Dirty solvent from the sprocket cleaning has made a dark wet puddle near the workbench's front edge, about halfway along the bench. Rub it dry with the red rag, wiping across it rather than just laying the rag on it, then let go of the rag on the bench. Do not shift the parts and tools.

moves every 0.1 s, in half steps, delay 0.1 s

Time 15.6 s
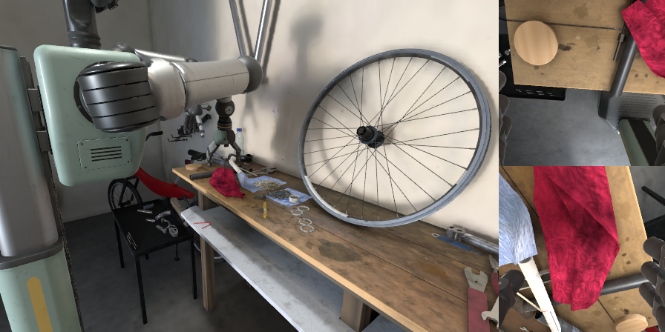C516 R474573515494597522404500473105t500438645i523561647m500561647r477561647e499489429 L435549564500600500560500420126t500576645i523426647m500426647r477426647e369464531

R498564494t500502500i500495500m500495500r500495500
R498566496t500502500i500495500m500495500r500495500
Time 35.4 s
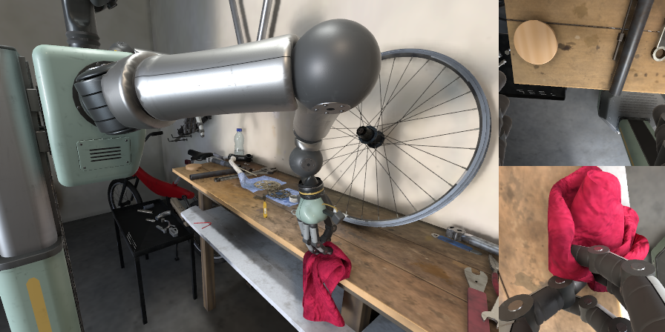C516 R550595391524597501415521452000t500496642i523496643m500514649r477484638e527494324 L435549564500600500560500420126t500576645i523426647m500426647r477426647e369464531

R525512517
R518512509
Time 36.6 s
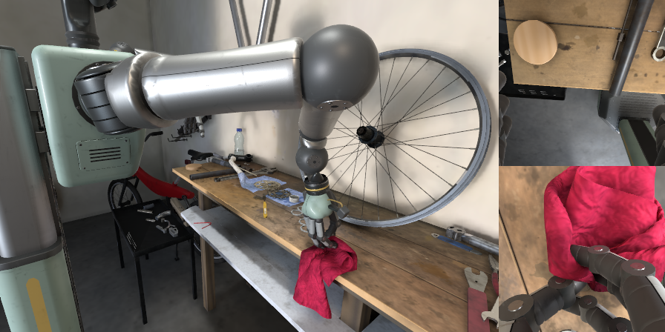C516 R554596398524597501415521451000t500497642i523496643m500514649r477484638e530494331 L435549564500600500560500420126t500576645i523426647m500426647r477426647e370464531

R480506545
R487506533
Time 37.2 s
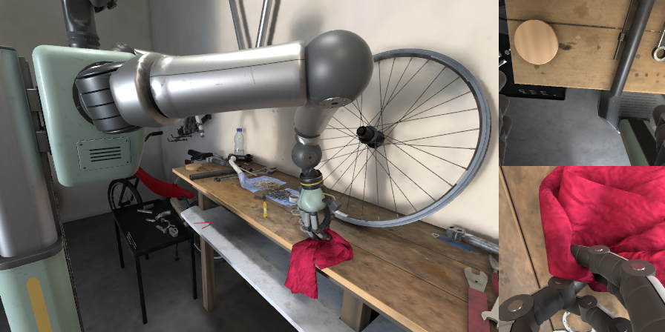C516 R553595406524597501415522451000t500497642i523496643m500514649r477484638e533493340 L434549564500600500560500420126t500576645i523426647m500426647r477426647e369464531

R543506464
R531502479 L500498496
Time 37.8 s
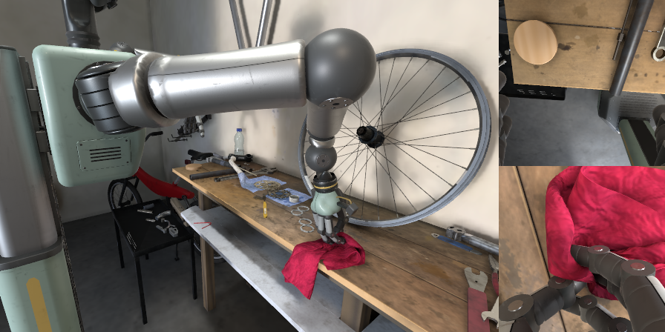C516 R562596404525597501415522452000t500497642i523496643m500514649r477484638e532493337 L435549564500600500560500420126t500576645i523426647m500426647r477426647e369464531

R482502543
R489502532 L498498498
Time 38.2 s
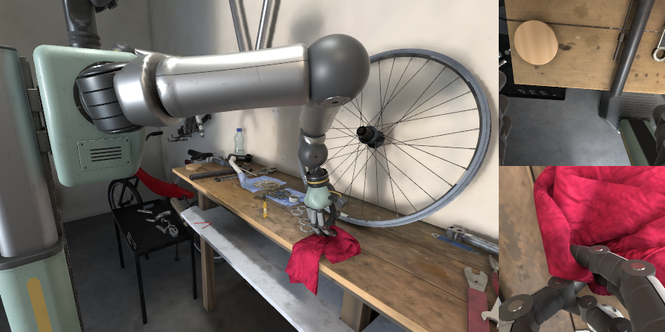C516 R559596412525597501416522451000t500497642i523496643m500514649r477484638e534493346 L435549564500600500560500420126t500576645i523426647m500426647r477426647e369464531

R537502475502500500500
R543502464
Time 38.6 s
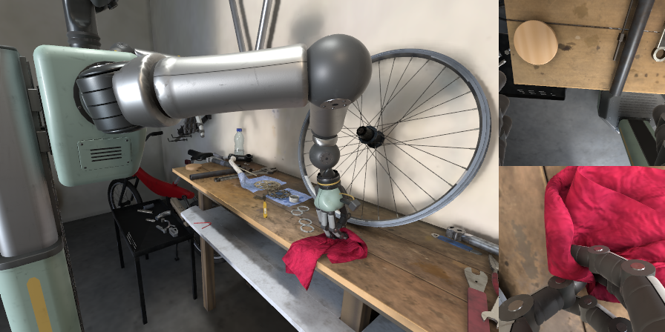C516 R566596409525597502416522451000t500497642i523496643m500514649r477484638e533494343 L435549564500600500560500420126t500576645i523426647m500426647r477426647e369464531

R516502497e502500512
R499502518
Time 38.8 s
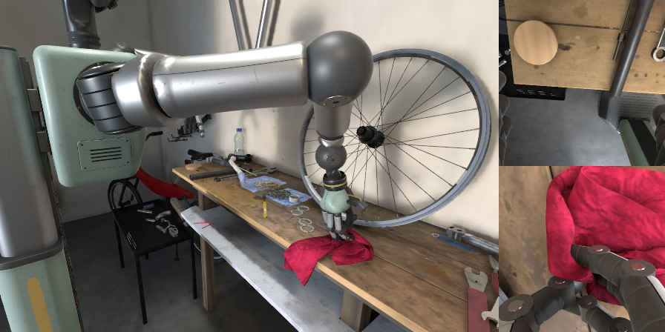C516 R569596407525597502415522452000t500497642i523496643m500514649r477484638e533493342 L435549564500600500560500420126t500576645i523426647m500426647r477426647e369464531

R489502532
R485502539 L500500498
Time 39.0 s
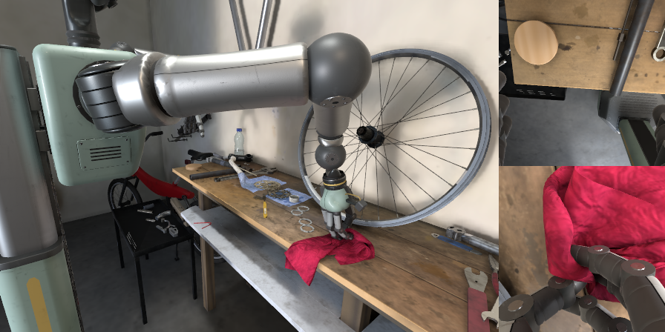C516 R569596409525597501415522451000t500497642i523496643m500514649r477484638e533493344 L435549564500600500560500420126t500576645i523426647m500426647r477426647e369464531

R487502537500498500500
R493502528500494500500
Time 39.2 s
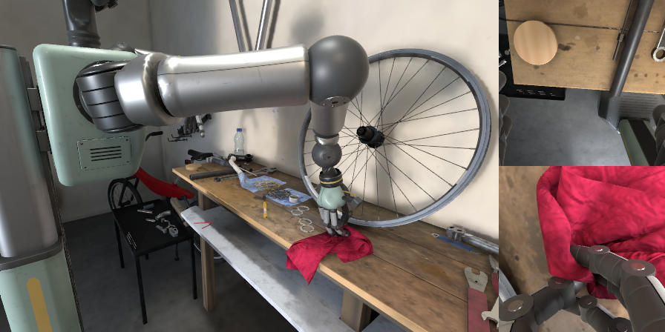C516 R568596414525597501416522451000t500497642i523496643m500514649r477484638e534493347 L435549564500600500560500420126t500576645i523426647m500426647r477426647e369464531

R506502510498492500500
R518502493498488500500
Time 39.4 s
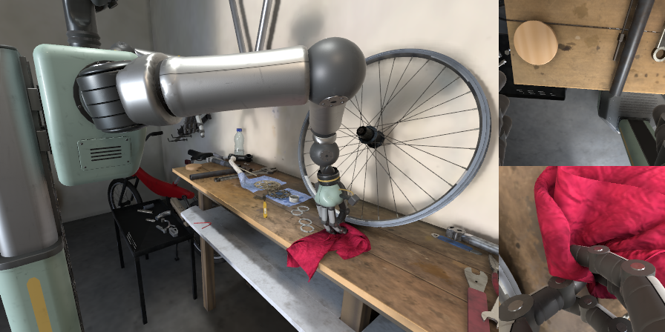C516 R568596416525597501417522450000t500497642i523496643m500514649r477484638e534493350 L435549564500600500560500420126t500576645i523426647m500426647r477426647e369464531

R525502477498486500500
R531502463496484498500
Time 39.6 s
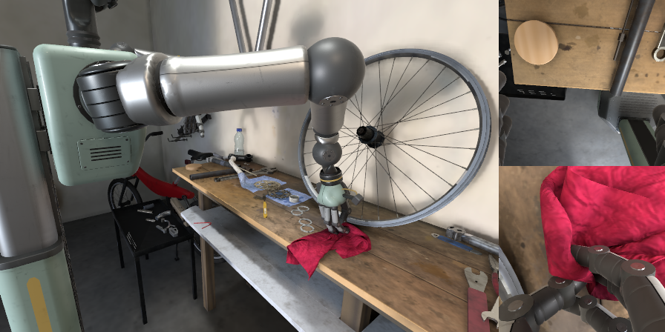C516 R570596416524597502419521445000t500497642i523496643m500514649r477484638e535493351 L435549564500600500560500420126t500576645i523426647m500426647r477426647e369464531

R540502440494482498500e497510464
R549498422492482496500e494512452
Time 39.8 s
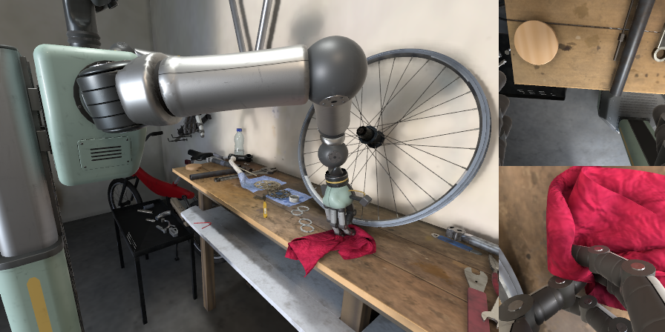C516 R572596413525597502422521441000t500497642i523496643m500514649r477484638e534493349 L435549564500600500560500420126t500576645i523426647m500426647r477426647e369464531

R549486410492482496500
R543470406492482496500
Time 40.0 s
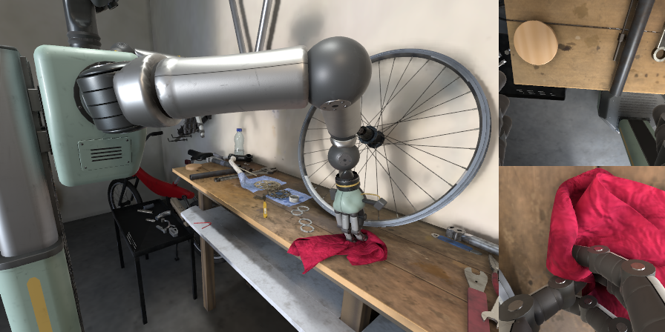C516 R577596406525597501426520435000t500497642i523496643m500514649r477484638e533494343 L435549564500600500560500420126t500576645i523426647m500426647r477426647e369464531

R531450411494484498500
R519436413494488498500
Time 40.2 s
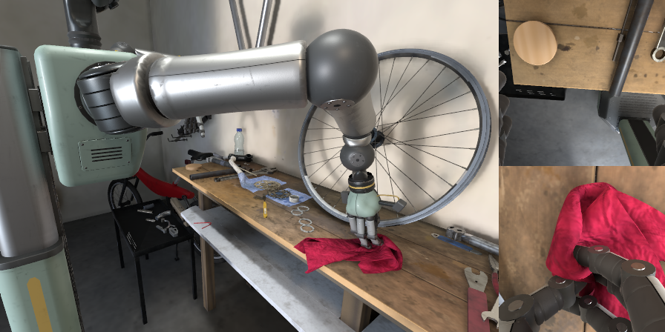C516 R583593396526596500431519430000t500497642i523496643m500514649r477484638e532493336 L435549564500600500560500420126t500576645i523426647m500426647r477426647e369464531

R511424416494490496500
R507422420494490498500
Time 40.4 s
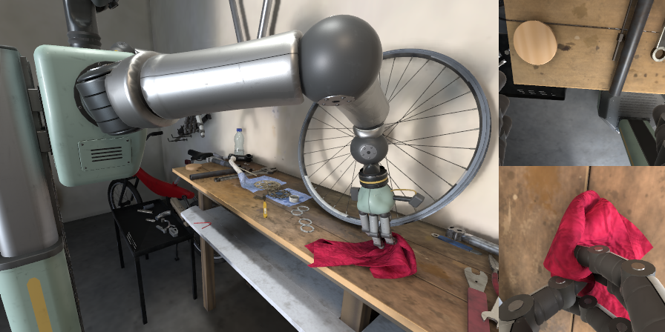C516 R585584384527596499435517426000t500497642i523496643m500514650r477484638e529492328 L435549564500600500560500420126t500576645i523426647m500426647r477426647e369464531

R503422428494492498500
R500424436496496498500e474482459
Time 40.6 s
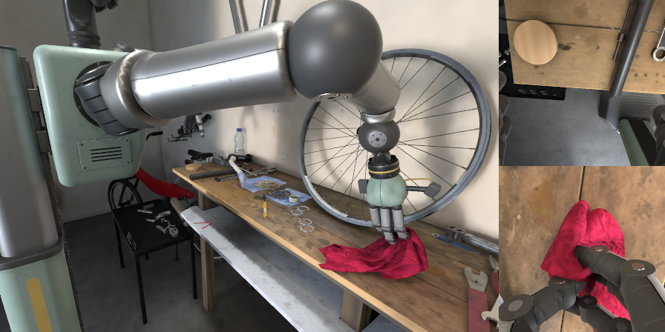C516 R586576375528596498438516423000t500497642i523496643m500514650r477484638e525491320 L435549564500600500560500420126t500576645i523426647m500426647r477426647e369464531

R498430444e477484465
R494440456e483492475
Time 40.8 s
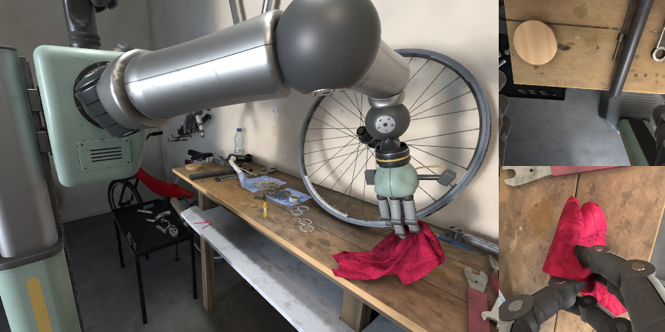C516 R586568369529596497440516422000t500497642i523496643m500514650r477484638e522489315 L435549564500600500560500420126t500576645i523426647m500426647r477426647e369464531

R493454470498500500500e489492486
R491468482e494486496
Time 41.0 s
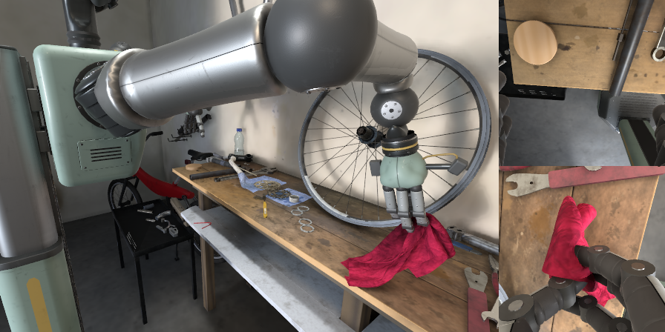C516 R585562364529596497439516422000t500497642i523496643m500514650r477484638e519488311 L435549564500600500560500420126t500576645i523426647m500426647r477426647e369464531

R494482490e498486502
hold
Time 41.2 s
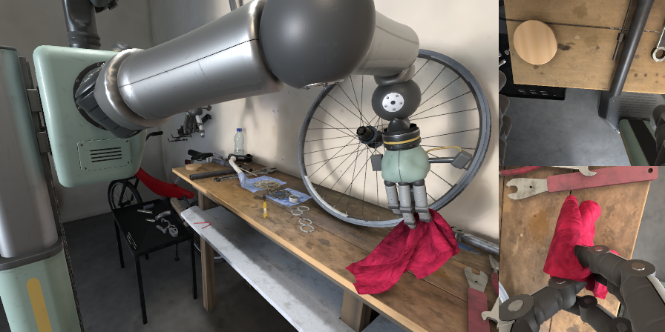C516 R585559363529596496439515422000t500497642i523496643m500514650r477484638e518487310 L435549564500600500560500420126t500576645i523426647m500426647r477426647e369464531

R498498500
hold
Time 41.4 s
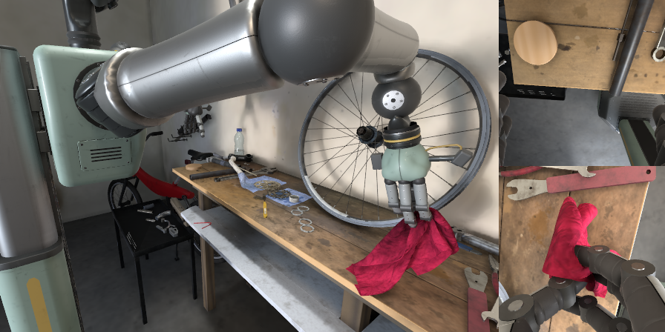C516 R585559363529596496439515422000t500497642i523496643m500514650r477484638e518487310 L435549564500600500560500420126t500576645i523426647m500426647r477426647e370464531

hold
hold
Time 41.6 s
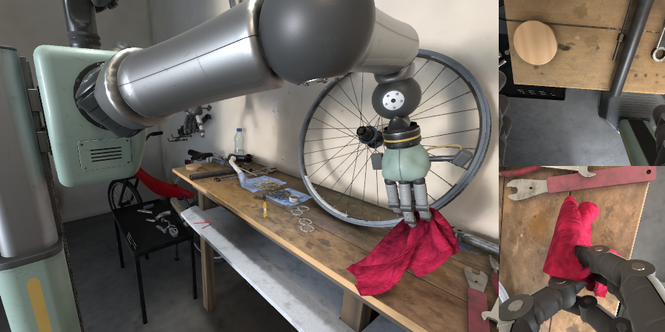C516 R585559363529596496439515422000t500497642i523496643m500514650r477484638e518487310 L435549564500600500560500420126t500576645i523426647m500426647r477426647e369464531

hold
hold
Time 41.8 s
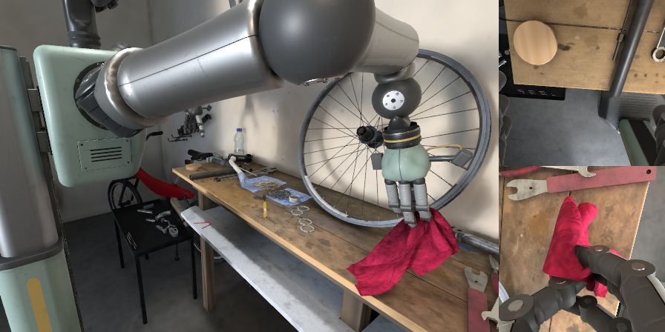C516 R585559363529596496439515422000t500497642i523496643m500514650r477484638e518487310 L435549564500600500560500420126t500576645i523426647m500426647r477426647e369464531

hold
hold
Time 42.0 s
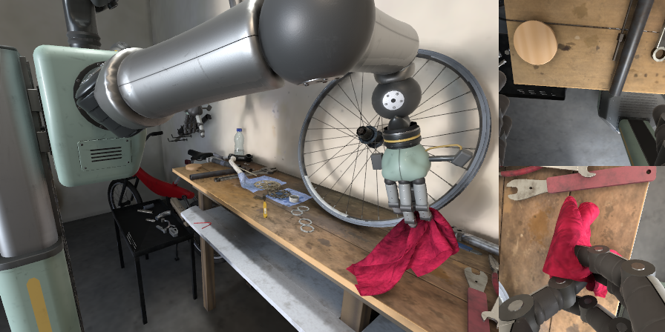C516 R585559363529596496439515422000t500497642i523496643m500514650r477484638e518487310 L435549564500600500560500420126t500576645i523426647m500426647r477426647e369464531

hold
hold
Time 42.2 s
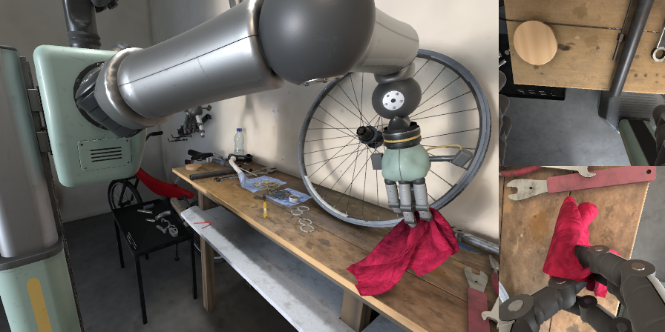C516 R585559363529596496439515422000t500497642i523496643m500514650r477484638e518487310 L435549564500600500560500420126t500576645i523426647m500426647r477426647e369464531

hold
hold
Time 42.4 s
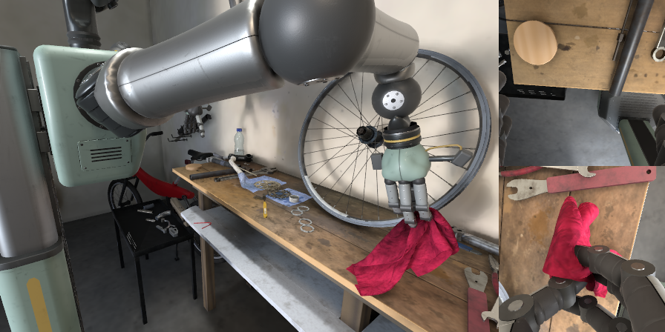C516 R585559363529596496439515422000t500497642i523496643m500514650r477484638e518487310 L435549564500600500560500420126t500576645i523426647m500426647r477426647e369464531

R498500500
R502506502502504500500
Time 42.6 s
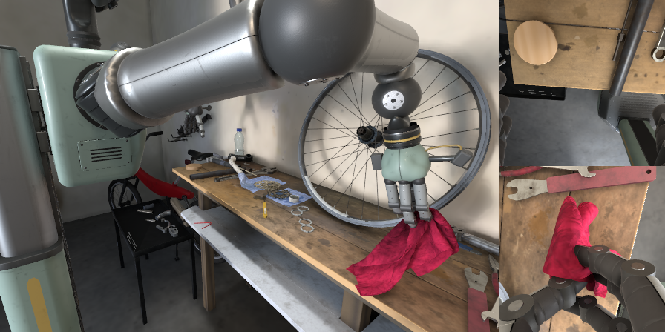C516 R585559363529596496439515422000t500497642i523496643m500514650r477484638e518487310 L435549564500600500560500420126t500576645i523426647m500426647r477426647e369464531

R508516508502510500500
R519532515506520498500
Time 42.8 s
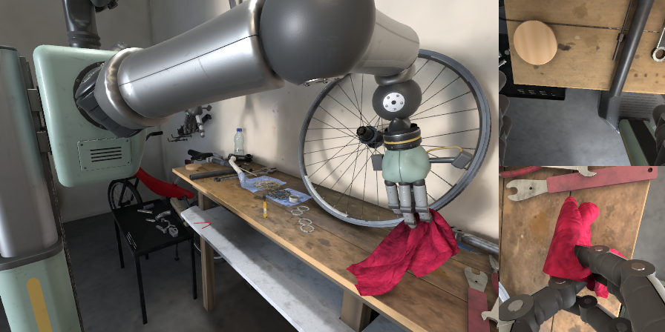C516 R585559363529596496438516423000t500497642i523496643m500514650r477484638e518487310 L435549564500600500560500420126t500576645i523426647m500426647r477426647e369464531

R527548521508526498500
R527562521508528498500
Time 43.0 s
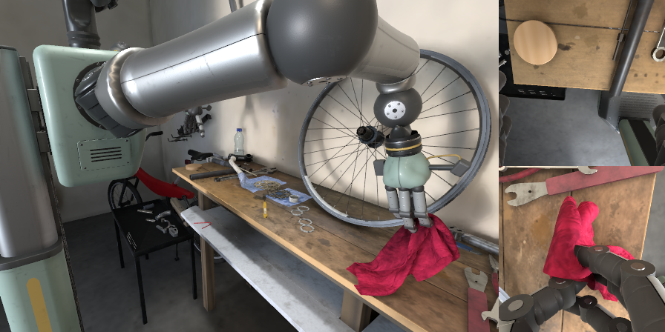C516 R588564365529596496431518430000t500497642i523496643m500514650r477484638e520487312 L435549564500600500560500420126t500576645i523426647m500426647r477426647e369464531

R523570519508526498500
R512576512508518498500
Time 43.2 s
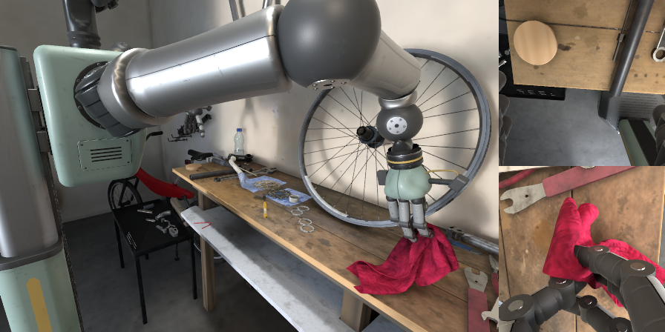C516 R591572368529596495424520438000t500497642i523496643m500514650r477484638e522487316 L435549564500600500560500420126t500576645i523426647m500426647r477426647e369464531

R504574504506510498500e512536512
R500568498502508500500m500471487e510540510
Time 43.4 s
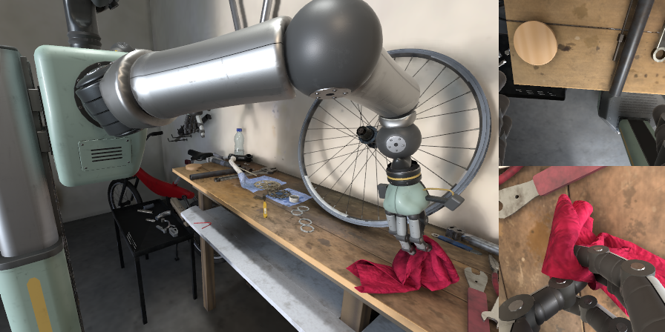C516 R593579369529596496421521442000t500497642i523496643m500514650r477484638e524490319 L435549564500600500560500420126t500576645i523426647m500426647r477426647e369464531

R500560498502506500500e508532510
R498544500
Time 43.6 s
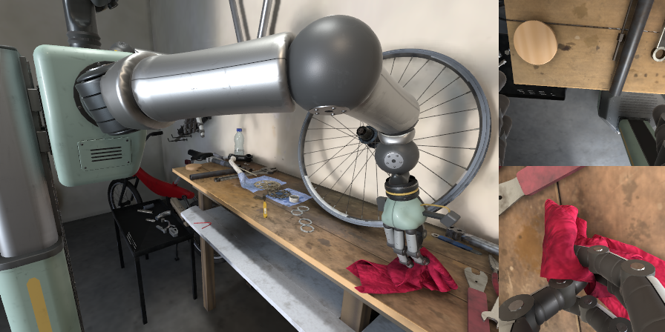C516 R593586369529596496419522445000t500497642i523496643m500514650r477484638e525494320 L435549564500600500560500420126t500576645i523426647m500426647r477426647e369464531

R498526500
R498510498
